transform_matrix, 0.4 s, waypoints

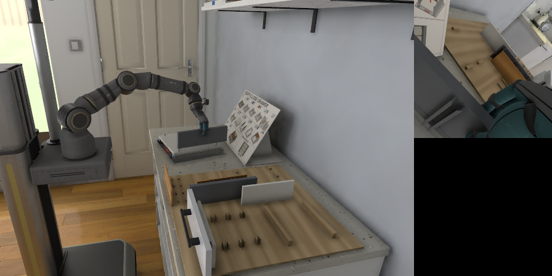R 608 63 125, 0 1 -100, 20 -98 -1, 11, tips 13 27 104, 18 50 105, 4 50 105. Base. Camera 303 -1212 627, 23 90 -37, 97 -24 2
matrix: 0.980 0.201 -0.003 0.608 0.201 -0.980 0.010 0.063 -0.001 -0.011 -1.000 0.125; gripper: 0.011; thumb: 0.013 0.027 0.104; index: 0.018 0.050 0.105; middle: 0.004 0.050 0.105
base: 0.000 0.000 0.000

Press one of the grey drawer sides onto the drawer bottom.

matrix: 0.980 0.198 0.000 0.603 0.198 -0.980 0.016 0.068 0.003 -0.016 -1.000 0.123; gripper: 0.000; thumb: 0.014 0.044 0.098; index: 0.017 0.040 0.102; middle: 0.004 0.044 0.102
base: 0.001 0.001 0.000
